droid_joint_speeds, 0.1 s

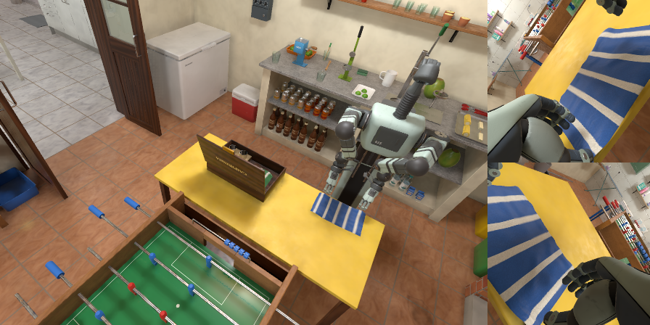R joints 111 6 24 143 47 58 27, 332 -182 94, -5 -6 -100, 100 3 -6, 41, tips 13 13 105, 18 66 105, 3 66 106, -11 66 103. L joints 98 -14 46 128 73 49 44, 326 20 72, -1 1 -100, -97 23 1, 40, tips 13 -13 104, 18 -66 105, 3 -66 105, -10 -66 102. Torso joints 811. Base. Camera 1493 -278 1281, -65 -26 -71, -44 89 8

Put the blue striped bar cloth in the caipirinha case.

[0.39, 0.92, 0.14, -0.20, -0.86, -0.65, -2.27, 0.49, 0.000, 0.000, 0.000, 0.000, 0.000, 0.000, 0.000, 0.000, 0.000, 0.000, 0.000, 0.000, 0.08, 0.36, 0.05, -0.09, -0.98, 0.10, -1.60, 0.50, 0.000, 0.000, 0.000, 0.000, 0.000, 0.000, 0.000, 0.000, 0.000, 0.000, 0.000, 0.000, -0.001, 0.000, 0.000, 0.00]
